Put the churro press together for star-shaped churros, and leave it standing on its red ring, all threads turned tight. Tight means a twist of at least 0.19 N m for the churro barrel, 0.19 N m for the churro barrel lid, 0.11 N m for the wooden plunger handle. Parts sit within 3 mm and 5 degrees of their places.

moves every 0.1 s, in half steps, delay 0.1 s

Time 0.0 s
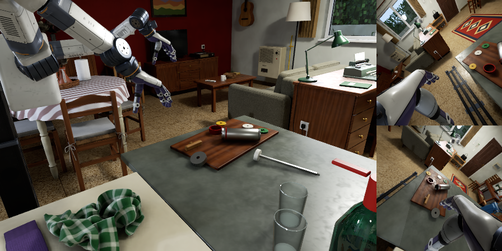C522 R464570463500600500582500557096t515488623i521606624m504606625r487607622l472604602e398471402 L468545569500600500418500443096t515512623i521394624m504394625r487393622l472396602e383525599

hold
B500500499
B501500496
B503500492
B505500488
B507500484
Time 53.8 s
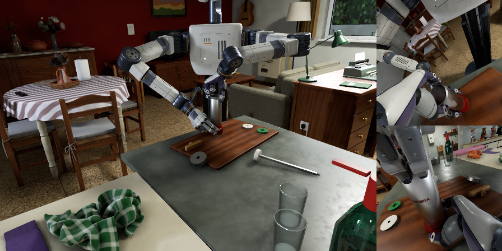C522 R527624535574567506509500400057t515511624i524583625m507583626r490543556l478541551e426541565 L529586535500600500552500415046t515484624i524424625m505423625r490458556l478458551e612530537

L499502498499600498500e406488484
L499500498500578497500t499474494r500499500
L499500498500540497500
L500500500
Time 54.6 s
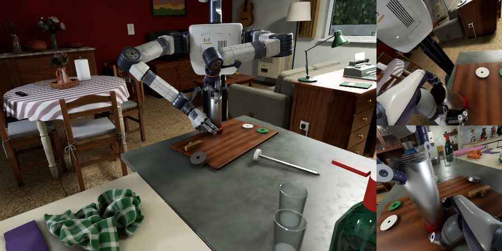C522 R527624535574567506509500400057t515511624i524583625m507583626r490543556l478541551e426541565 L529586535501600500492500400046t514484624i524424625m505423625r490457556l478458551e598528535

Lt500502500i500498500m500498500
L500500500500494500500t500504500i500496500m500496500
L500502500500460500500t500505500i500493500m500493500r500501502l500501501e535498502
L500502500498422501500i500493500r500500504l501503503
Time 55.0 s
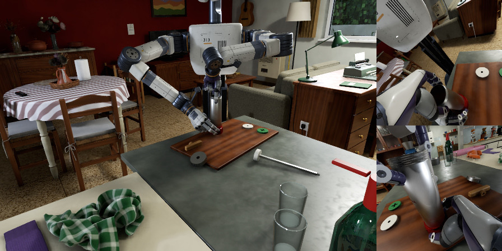C522 R527624535574567506509500400057t515511624i524583625m507583626r490543556l478541551e426541565 L529586535501600499493499400051t514487624i524421625m506421626r490457556l478458551e599528535

L502500499498404501500t501502500i500496500m500498500r500501504l501502505e585498513
L503500500500400500500t501500500i500499500r500502506
L500500500501398502500i500501500r500502505l500500502e587484524
L498500501501400502500r500501504l500499503
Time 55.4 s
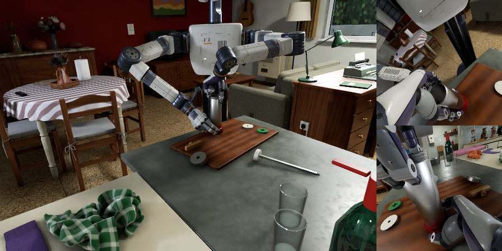C522 R527624535574567506509500400057t515511624i524583625m507583626r490543556l478541551e426541565 L529586535502600499561498421060t515490624i524416625m506416626r490459562l479461556e618527539

L500498500501402502500m501500500e570460528
L501498502500406503500r500500502l500500503
L500498503500416503500e529426523
L500498503500430503500
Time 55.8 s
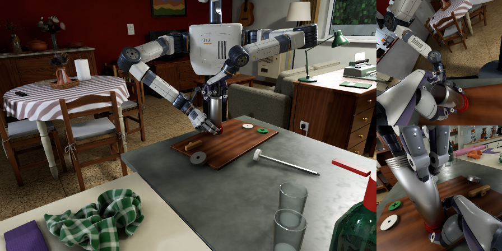C522 R527624535574567506509500400057t515511624i524583625m507583626r490543556l478541551e426541565 L529586535502600500596498471059t515490624i524416625m506416626r490460565l479460558e628520543

L500498500500438500500
L498500501500440500500e492448509
L498500501500442500500e497484503
L500500500500442500500
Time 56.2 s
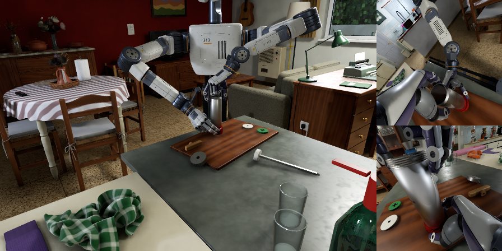C522 R527624535574567506509500400057t515511624i524583625m507583626r490543556l478541551e426541565 L529586535501600501598499518059t515490624i524416625m507416626r490460566l478461559e628506546

L502500499500438500500
L499500498500426500500
L497500500500416500500
L497500500500406500500e439514473
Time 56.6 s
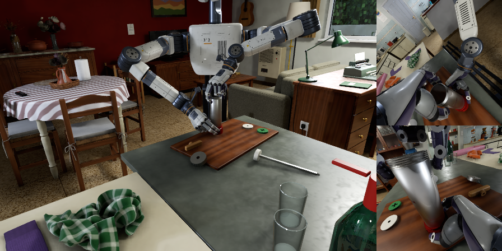C522 R527624535574567506509500400057t515511624i524583625m507583626r490543556l478541551e426541565 L529586536501600501580499560059t515490624i524416625m507416626r490460566l478461559e627509544

L499500498500402500500
L500500500499400498500
L500500500499400498500e400508476
L498502501500400497500
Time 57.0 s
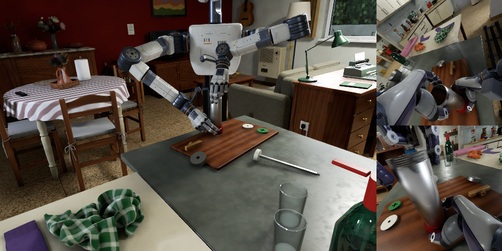C522 R527624535574567506509500400057t515511624i524583625m507583626r490543556l478541551e426541565 L529586535499600501522499597059t515490624i524416625m507416626r490460566l478461559e612512539

L500502500500400497500t500495500i500505500m500505500e405516488
L501502502502400499500e415508495
L500500503502402499500t500495500i500505500m500505500e426506499
L498500501500436497500t500501500i500505500m500506500
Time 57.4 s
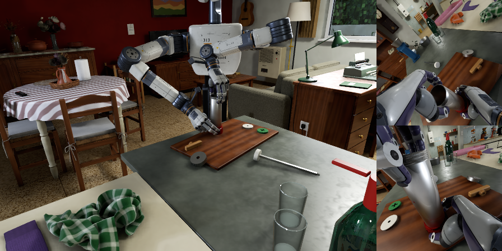C522 R527624535574567506509500400057t515511624i524583625m507583626r490543556l478541551e426541565 L529586535498600500444499583052t515487624i524421625m507421626r490460566l478461559e590515536

L500500500500474497500i500505500m500502500
Li500505500m500500499
L501500502503504500500t501495500i499501500m500502499
L500500500502536499500t501484498i499505499m499507498r500500498l501500499
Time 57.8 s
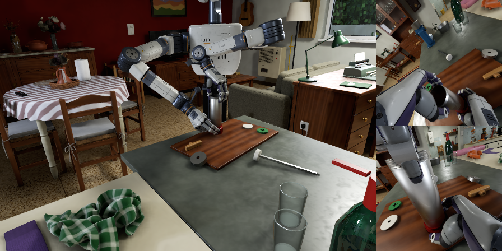C522 R527623535574567506509500400057t515511624i524583625m507583626r490543556l478541551e426541565 L529586535499600499429500570051t514489624i524424626m507423626r490460566l478461559e588516536

L500502500500574500500t502476496i498510498m499512497r500500497l501500497
L501502502500596500500t501474495i499514497m499513497
L501500502500600500500t501474495i499515497m500515497r500500497e582474508
L501500502500600500500t500474495i499515497r500500497l500500498
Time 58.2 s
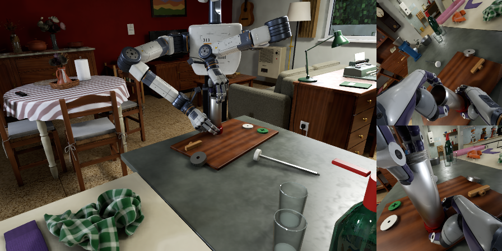C522 R527624535574567506509500400057t515511624i524583625m507583626r490543556l478541551e426541565 L529586535499600501475499597046t516485624i524425625m506424625r490460563l479461556e600512537

L500500500500600500500l500500498
L500500500501600502500m500513496r500500497l500499498e596492525
L501500502501600502500
L501500502501596502500t500473494r500499497l500499498e578490529
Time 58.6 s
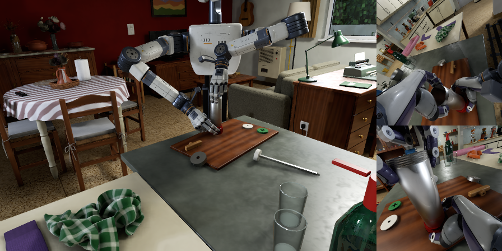C522 R527624535574567506509500400057t515511624i524583625m507583626r490543556l478541551e426541565 L529586535501600501546499589046t516486624i524426625m506425625r491460560l479460554e619509541

L503502500501594502500
L502502499501582502500e531472521
L502502499501566502500t499473494r499499498l500499498
L500502497501556502500
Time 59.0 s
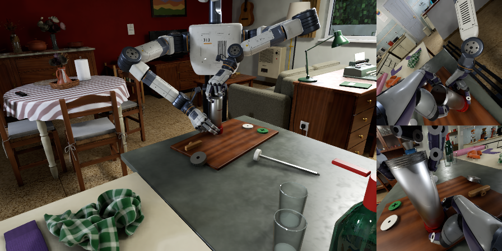C522 R527623535574567506509500400057t515511624i524583625m507583626r490543556l478541551e426541565 L529586536501600501587499549046t515486624i524425625m506425625r491459558l479459553e627506545

L500500497500554500500e501498502
L500500497500554500500r500498499e513542494
L499500498503556500500e521586488
L500500497503558500500e518600488
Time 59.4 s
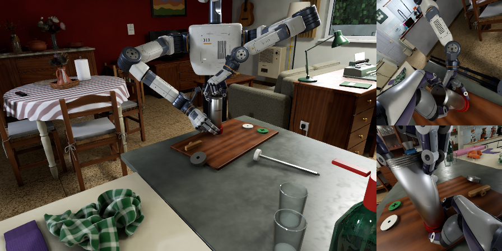C522 R527624535574567506509500400057t515511624i524583625m507583626r490543556l478541551e426541565 L529586536501600500599499511046t514486624i524425625m506425625r490458556l478458551e628506546

L502502499500568500500e499602486
L502502499500584500500
L500502500502598499500
L499502498502602499500
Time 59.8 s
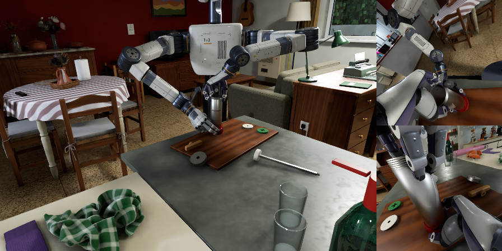C522 R527623535574567506509500400057t516511624i524583625m507583626r490543556l478541551e426541565 L529586536501600500592499462046t514486624i524425625m506425625r490457556l478458551e628526543

L499502498500600500500e415518472
L499502498499600498500
L499500498499600498500e408500480
L499502498499600498500e406486484
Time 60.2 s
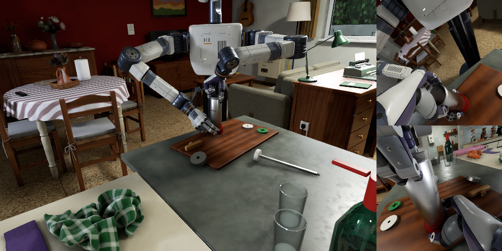C522 R527624535574567506509500400057t515511624i524583625m507583626r490543556l478541551e426541565 L529586536500600499535499406046t514485624i524425625m506424625r490457556l478458551e608532536

L499500498499576498500
L499500498500536497500
hold
hold
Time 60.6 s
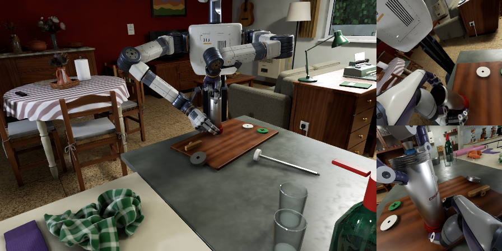C522 R527623535574567506509500400057t515511624i524583625m507583626r490543556l478541551e426541565 L529586535500600500492500400046t514485624i524425625m506424625r490457556l478458551e599530535

L500500500497500500500t501475495i498513497
Lt500488498i499506499m500507498
Lt500501500i500499500m500500501
Lt500502500i500497500m500498500
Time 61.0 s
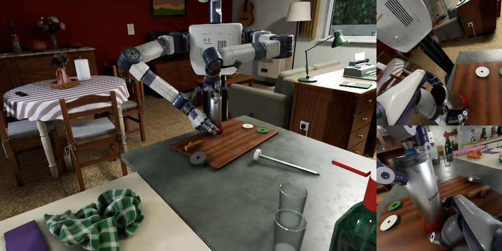C522 R527623535574567506509500400057t515511624i524583625m507583626r490543556l478541551e426541565 L529586536500600499492499400047t514486624i524425625m506424625r490457556l478458551e599530535

L502500499499492498500t500504500i500496500m500496500
L500500500499458498500t500505500i500492500m500493499r500502502l500501502e534496503
L500500500500424500500t501503500i500493500m500493500r500501504l500501503
L502500499501406502500t501500500m500496500r500502507l501503504e584498514
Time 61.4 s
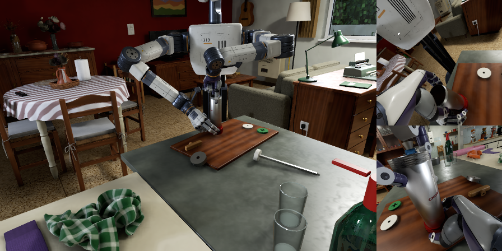C522 R527624535574567507509500400057t515511624i524583625m507583626r490543556l478541551e426541565 L529586535501600499512498401057t514491624i524418625m506418625r490458557l478459552e605530536

L502500499501400502500i500499500m500499500r500501506l501501505
L500500500500398500500m500501500r500500504e589484523
L501500502498398501500r500500502l500500503
L500500500498400501500i499501500r500500502e573460528
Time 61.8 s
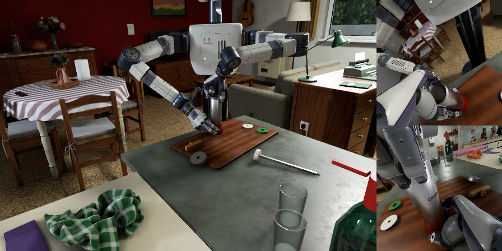C522 R527624535574567506509500400057t515511624i524583625m507583626r490543556l478541551e426541565 L529586535502600500574498433059t514490624i524416625m506416625r490459563l479460557e623527540

L501500502500406503500l500500502
L500498500500418503500r500500502e533434522
L498498501500430503500r500501501
L498498501501436502500
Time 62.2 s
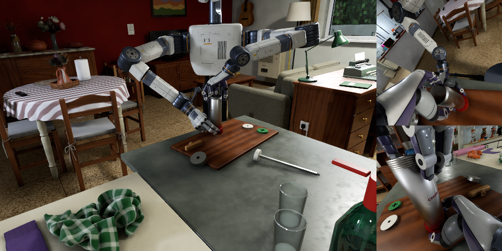C522 R527624535574567506509500400057t515511624i524583625m507583626r490543556l478541551e426541565 L529586535502600500599498485059t515490624i523417625m506416625r490459565l478461559e629518544

L500500503501440502500e486436509
L501500502500440500500
L500500500500442500500
L500500500502438499500
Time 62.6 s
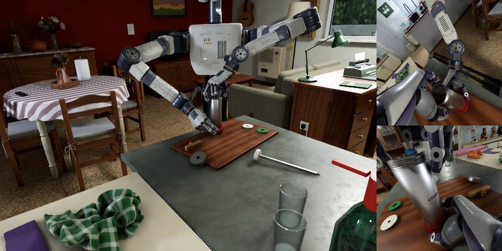C522 R527624535574567506509500400057t515511624i524583625m507583626r490543556l478541551e426541565 L529586536501600501594499535059t515490624i523417625m506416625r490460566l478461559e628506546

L499500498500426500500
L499500498500414500500e459520479
L499500498498404501500
L499500498499402498500e419508471
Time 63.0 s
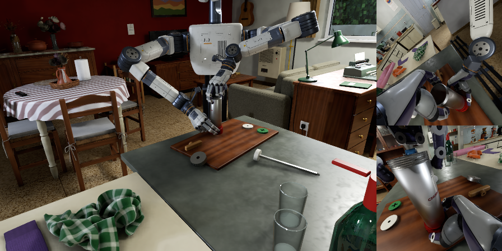C522 R527624535574567506509500400057t515511624i524583625m507583626r490543556l478541551e426541565 L529586536500600502568498574059t515490624i523417625m506416625r490460566l478461559e624510543

L498500501500400500500
L498500501500400500500e401508478
L500502500500400497500
L500500500502400496500t500495500i500505500m500505500e407516488
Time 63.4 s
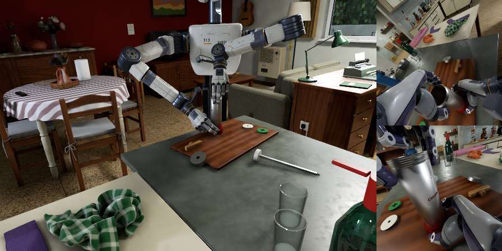C522 R527624535574567506509500400057t515511624i524583625m507583626r490543556l478541551e426541565 L529586535498600501493499600059t515490624i523417625m506416625r490460566l478461559e602513537

L500500503502400499500e417516493
L500502503502406499500t500495500i500505500m500505500e428498500
L501502502500440497500t501501500i500505500m500505500
L500500500500476497500i500505500m500505500
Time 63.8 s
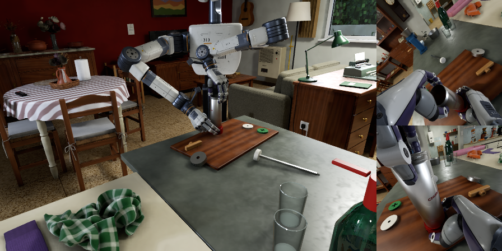C522 R527624535574567506509500400057t515511624i524583625m507583626r490543556l478541551e426541565 L529586535498600500432499573050t514487624i523422625m506421625r490460566l478461559e588514536

L501500502502496499500t501495500i500501500m500502500
Lt501483498i500504499m500504498r500499498l501500498
Lt502473495i499508498m500508497r500500497
Lt502473495i499512498m500511497l501500497
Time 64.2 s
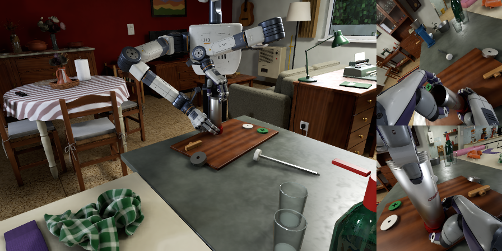C522 R527624535574567506509500400057t515511624i524583625m507583626r490543556l478541551e426541565 L529586535499600500429499570048t515485624i524423625m506423625r490460565l479461558e587514536

L499500498500520500500t502474495i499514498m500513497r500500497
L499498498500558497500r500500497l500500498e528478503
L500498500500586497500r500500497l500500498
L500500500500594500500t502474494r500500497l500500498e568472507
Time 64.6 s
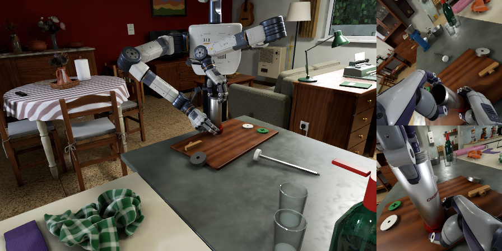C522 R527624535574567506509500400057t515511624i524583625m507583626r490543556l478541551e426541565 L529586535500600501450500587046t515484624i524423625m506423625r490460561l479460555e593511537

L500500500500596500500
L501498502500596500500r500499497l500499498
L501500502500596500500e595490518
L500500500500594503500
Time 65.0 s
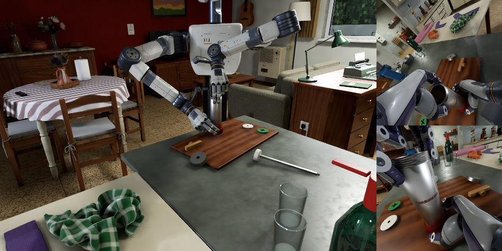C522 R527624535574567506509500400057t515511624i524583625m507583626r490543556l478541551e426541565 L529586536501600501518499598046t515484624i524423625m506423625r491460558l479460553e610507539

L500498500500594503500t501474494r499499499l500499498e585490528
L500500500500596500500
L502500499500588500500
L500500500501574502500r500499499e522462521
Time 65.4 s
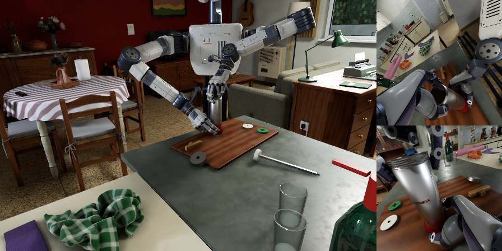C522 R527624535574567506509500400057t515511624i524583625m507583626r490543556l478541551e426541565 L529586536502600500576499565046t515484624i524423625m506423625r490459557l478459551e624505545

L500500500501562502500e494440518
L499500498501556502500e483450511
L497498497501552502500e501496502
L499498496500548500500e522544492
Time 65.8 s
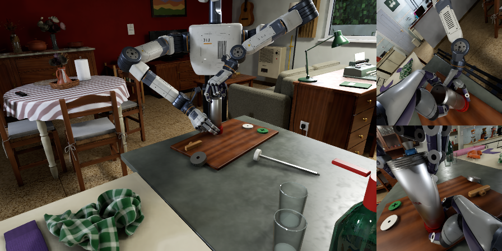C522 R527623535574567506509500400057t515511624i524583625m507583626r490543556l478541551e426541565 L529586536501600500596499529046t515484624i524423625m506423625r490458556l478459551e623496547

L500500497500546500500e534578488
L502500499500552500500e533596486
L500500500500568500500e517610483
L500500500501580502500
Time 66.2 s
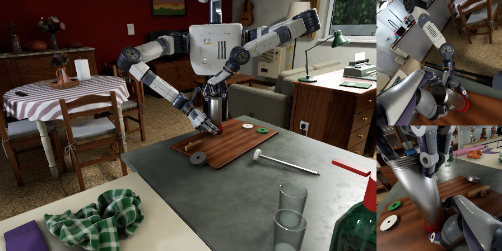C522 R527623535574567506508500400057t515511624i524583625m507583626r490543556l478541551e426541565 L529586535501600500600499494046t515484624i524423625m506423625r490458556l478459551e628510545

L500500500501568502500
L498498501498552501500t498474494i498514497r500499500
L498498501498540501500
L500500503500536500500
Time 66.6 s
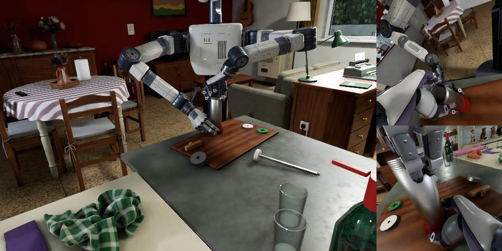C522 R527624535574567506508500400057t516511624i524583625m507582626r490543556l478541551e426541565 L529586535500600499584500446046t519484624i524423625m505424625r490457556l478459551e624525541

L500500500500528500500t495474494
L500500500500520500500e482496494
L500498500500516500500t493474494i499514498
L500498500500514500500
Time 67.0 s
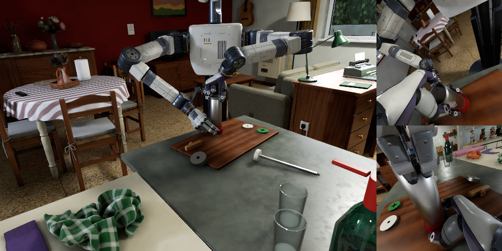C522 R527624535574567505508499400057t516511624i524583625m506582626r490543556l478541551e426542565 L529586535500600499574500433045t519484624i524423625m505424625r490457556l478459551e621526540

L501500502500514500500
L501500502500514500500
Rt500544488 L500500503500514500500t492474494m502512497
R500500500500500500500 L500500500500498500500
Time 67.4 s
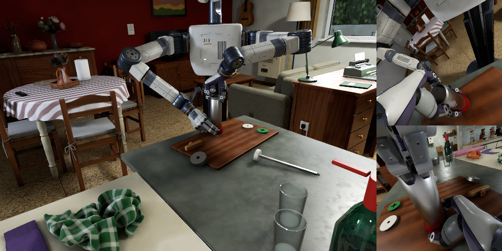C522 R527624535574567505508499400057t517511624i524583625m506582625r490543556l478541551e426542565 L529586535499600499568500426045t518484624i524423625m505424625r490457556l478459551e619527539

hold
hold
hold
hold
